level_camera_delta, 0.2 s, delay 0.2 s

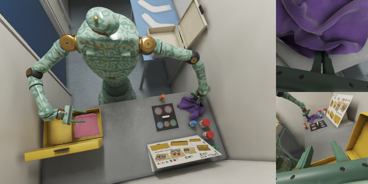R -278 1039 231, 93 37 1, 1 -1 -100, 50. L 588 1289 462, 5 100 -2, -83 5 56, 6. Base. Camera 1304, 6 93 37, 100 -7 0

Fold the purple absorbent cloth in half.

R501500500 L499501499500500500501 B500500500
